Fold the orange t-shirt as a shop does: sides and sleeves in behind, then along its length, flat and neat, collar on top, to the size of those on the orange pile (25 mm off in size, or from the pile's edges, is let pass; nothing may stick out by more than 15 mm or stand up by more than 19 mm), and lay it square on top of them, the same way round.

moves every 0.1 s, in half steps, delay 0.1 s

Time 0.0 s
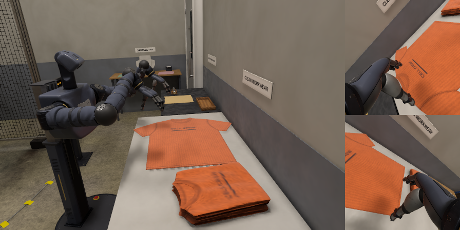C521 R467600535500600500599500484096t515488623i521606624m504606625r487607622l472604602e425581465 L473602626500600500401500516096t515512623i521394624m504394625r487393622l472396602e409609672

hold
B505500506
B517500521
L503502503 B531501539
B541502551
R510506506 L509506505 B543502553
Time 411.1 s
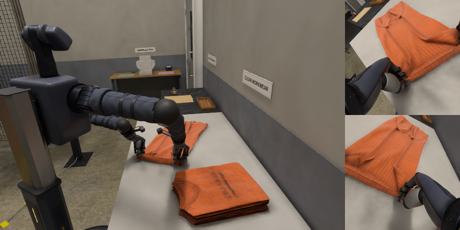C521 R497664501479597490537517591000t517534625i520550625m508547626r487547622l472549609e492565420 L447664520507597478460483410000t516465625i522450626m503451626r487453622l472451609e367615555

R496498492t498486500i501519501m497524500r499527501l500524501 L498498493t499513500i499481501m501475502r499478500l499478501
R496498492t498482501i500522500m499520500r500519500 L496498492t499518500i500478499m501480500r500479500l501479499
R498500493498502499500t499483501i500517499m500513499r501508499l502509499 L496500492t499519501i500482499m501488499r501487499
R498500493t500493500m500507500r501505499l501506498 L497500495t500508500i500491499m500495499r501493499l502493499
R498498493t500499500i500503500r501504499l501504499 L497500495i500498500
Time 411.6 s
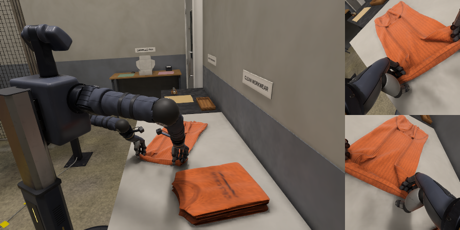C521 R496664499479597490537517591036t515520625i521572626m504570625r487571623l472573610e491564419 L446664518507597478460483410036t515479624i521428625m504428625r487428622l472426610e367616554

R498498493 L498500493t500499500r500498500
R497498495 L498496493500500497500e495510490
R495484493 L497484495501500498500
R496468492503500500500 L495472493503500500500
R498460493505500497500 L495462493504500498500
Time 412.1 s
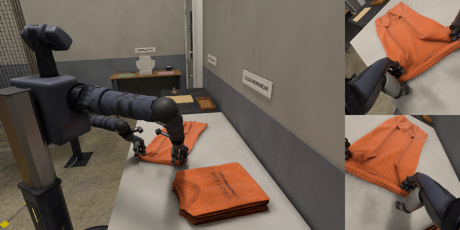C521 R495663497479597490538518591041t515519625i521575626m504574626r488575622l473577609e490563417 L446663516508597478460483410040t515481624i521426625m504426626r487425622l473423610e367617552

R497462497505500497500 L494458495505500497500
R502466504504500498500 L493456502505500497500
R508470512504502498500 L492458509504500498500
R512474526505504497500 L492460519504500498500
R519476537504504495500 L491462526504500498500
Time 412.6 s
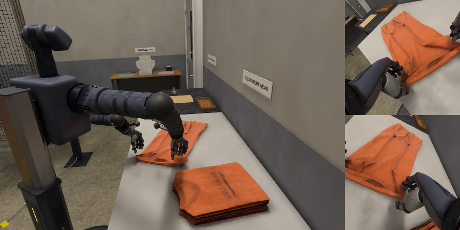C521 R496653497482598494538512591041t515519625i521575626m504574626r488575622l473577609e487558412 L444651516510598483459488409040t515481624i521426625m504425626r487425622l473423610e369614554

R525480545502504494500 L490468533504500498500e495482527
R527486549502506494500 L492472538504500498500e494478532
R527492549502506494500 L493478536503500500500e494476532
R522496545501504496500 L494484532503500500500e492480528
R514498527500502497500 L497492519
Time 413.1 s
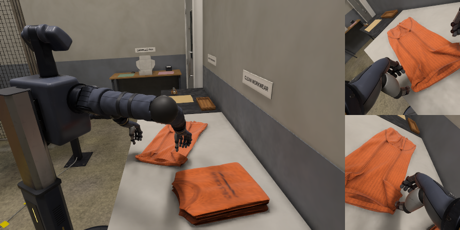C521 R503648509486599498543508590041t515519625i521575626m504574626r488575622l473577609e490562417 L442643525512598487459492409040t515481624i521426625m504425626r487425622l473423610e367609562

hold
hold
hold
hold
hold
